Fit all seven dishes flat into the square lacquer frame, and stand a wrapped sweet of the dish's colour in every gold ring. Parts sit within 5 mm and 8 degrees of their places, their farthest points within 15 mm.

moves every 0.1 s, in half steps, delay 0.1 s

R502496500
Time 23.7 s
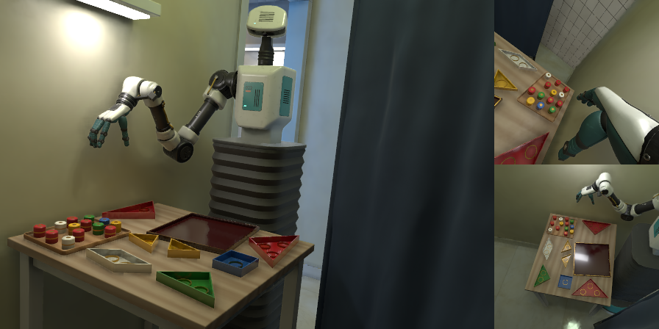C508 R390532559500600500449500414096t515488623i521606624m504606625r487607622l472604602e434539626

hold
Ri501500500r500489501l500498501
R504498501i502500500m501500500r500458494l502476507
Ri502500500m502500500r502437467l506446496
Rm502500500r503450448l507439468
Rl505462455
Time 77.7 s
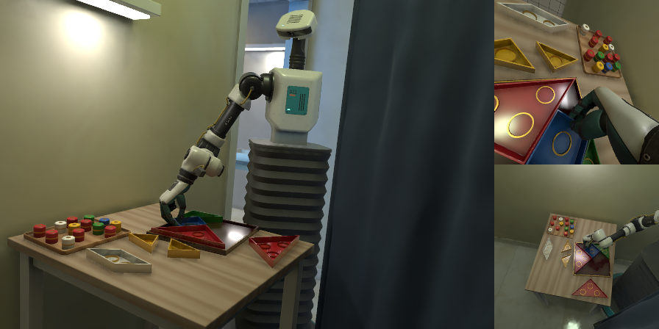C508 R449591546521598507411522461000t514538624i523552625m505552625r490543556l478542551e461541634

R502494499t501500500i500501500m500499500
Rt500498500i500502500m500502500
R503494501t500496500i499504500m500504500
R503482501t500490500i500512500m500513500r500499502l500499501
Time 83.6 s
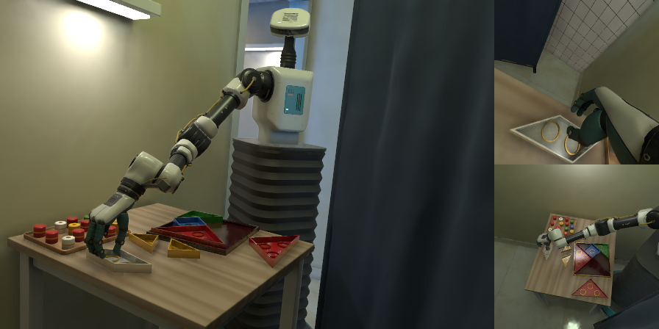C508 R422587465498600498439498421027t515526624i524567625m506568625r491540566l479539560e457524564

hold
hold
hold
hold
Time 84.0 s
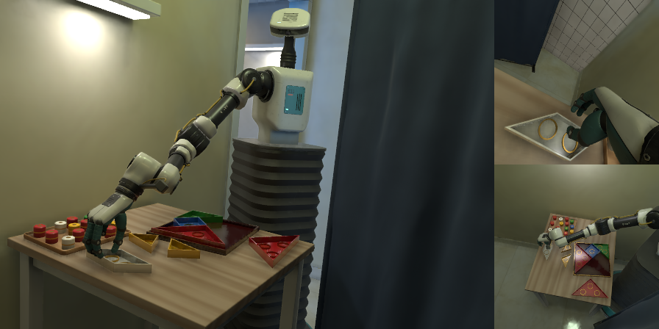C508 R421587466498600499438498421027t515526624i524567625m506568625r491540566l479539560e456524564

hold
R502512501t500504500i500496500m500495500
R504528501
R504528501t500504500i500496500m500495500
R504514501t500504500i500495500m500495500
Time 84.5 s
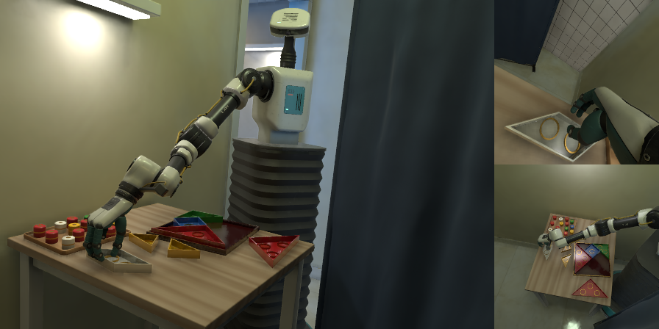C508 R421591466498600499438498421021t515528624i524565625m506564625r491540566l479539560e459525563

R503504503500500500500m500495500
Rt500504500i500495500m500495500
R501496504t500504500i500495500m500495500
Rt500504500i500495500m500495500
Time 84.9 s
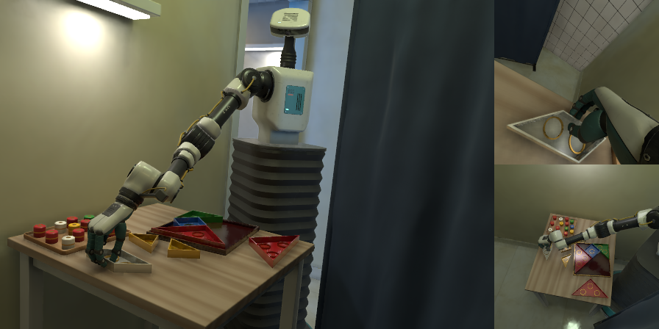C508 R422593466499600499438498421012t515532624i524559625m506558625r491540566l479539560e461525562

Rt500504500i500495500m500495500
Rt500504500i500495500m500497500
Rt500504500i499495500m500501500
R501492504t500502499i499499499m500498499
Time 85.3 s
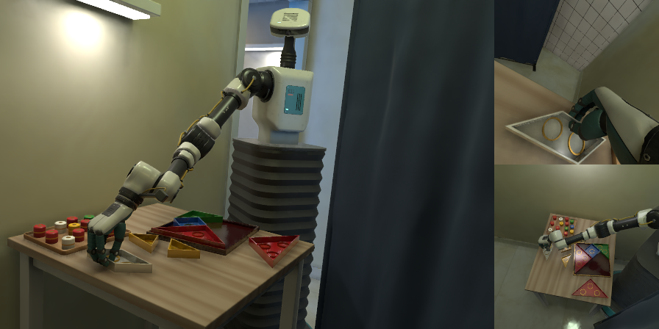C508 R421593466499600499438498421001t515537625i524553626m506553626r491540566l479539560e461525561

R501480504t501508497i498497498m500495498r500500498l500500499
R501464504t501513495i498494497m499492497r500500497l500500497
R502446501t501515494i499493497l501500497
R505436505i499493497m499494497r500500497
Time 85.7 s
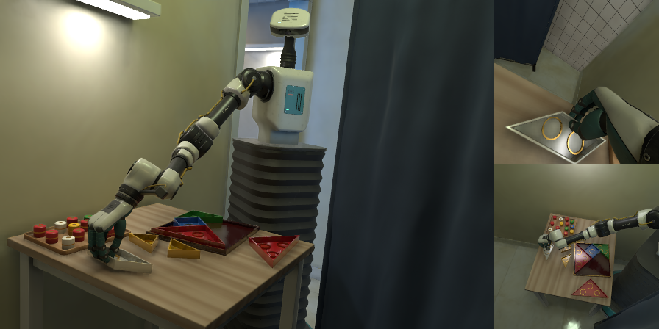C508 R421590466499600499438498421000t515538624i523552625m506552625r491540564l479539558e458525563

R521432519500494500500t501515494r499500497l501501498
R542436537501490498500i498494498l500500498
R563454554503484497500t501515495r500500497l500500498
R576472565505480497500l500500498
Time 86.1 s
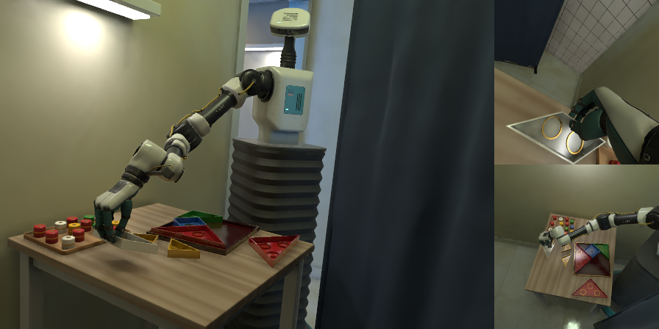C508 R425578469499600499441498419000t515538624i524552625m506551625r490540561l479540555e447521572

R586486571507478496500r500501497l500501498
R590492572507476494500
R591496574507476494500l500501498
R589498575507476496500
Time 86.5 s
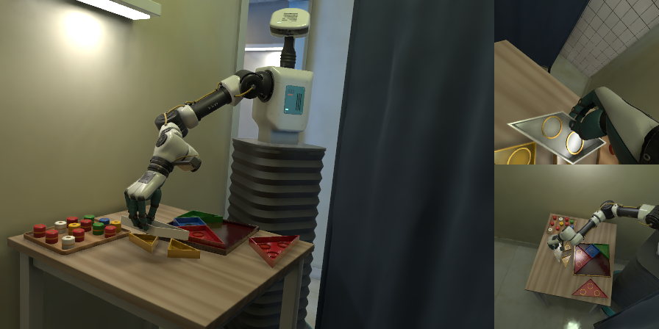C508 R445574485501600503456503410000t515538624i523552625m506551625r490541558l478540553e431509585

R588498571505476497500r500501499
R588498571505476497500
R590498570507478496500
R589498568508478498500r500501499l500501499
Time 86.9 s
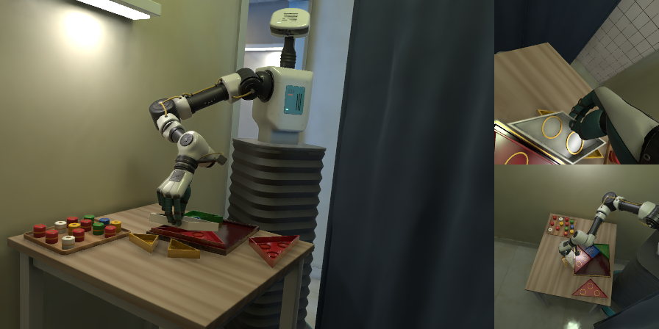C508 R460574499502600506470506405000t515538624i523552625m506551625r490541557l478541552e427504588

R584498563506478499500
R577498559506480499500
R559498547506484499500
R543498532504490499500
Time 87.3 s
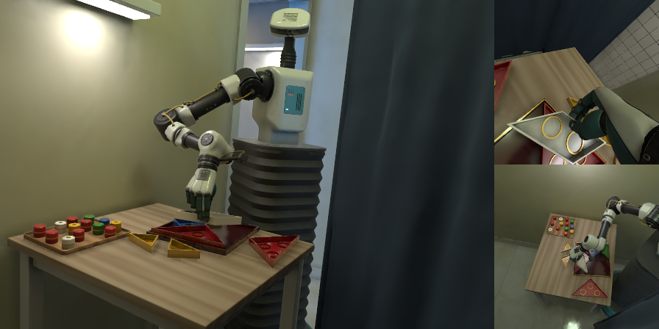C508 R479574514501599511486511402000t515538624i523552625m506551625r490542556l478542551e433518599

R525498516502494500500
hold
hold
hold
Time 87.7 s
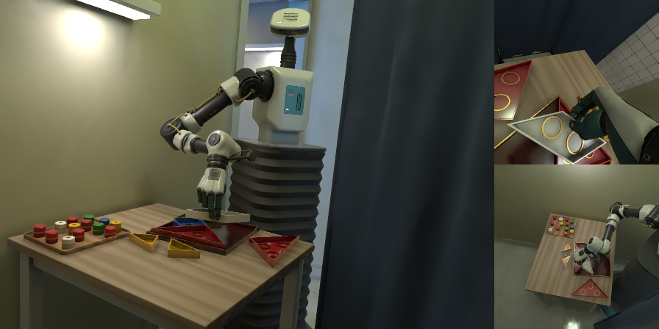C508 R483574517501599512490512401000t515538624i523552625m506551625r490542556l478542551e436522601

hold
R504498499
R505500497
Rt500515494r499501500
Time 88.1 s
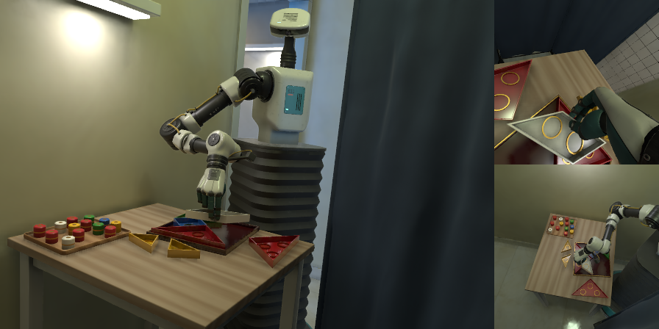C508 R483574517501599512490512401000t515538624i523552625m506551625r490542556l478542551e436522601

hold
hold
B500502497
B500509487
